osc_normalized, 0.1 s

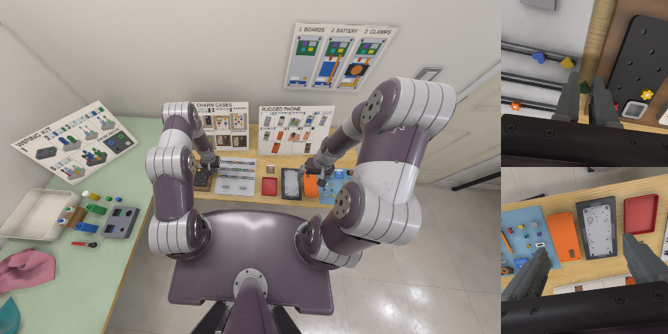R 336 -242 1050, 0 0 -100, 0 100 0, 94. L 442 238 863, 0 -1 -100, -2 100 -1, 17. Base. Camera 8 4 1709, 48 3 -88, 6 -100 0

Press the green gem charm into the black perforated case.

[0.000, 0.000, 0.000, 0.000, 0.000, 0.000, -1.00, 0.007, 0.085, -0.013, 0.000, 0.001, -0.013, 0.99, 0.000, 0.000, 0.000]
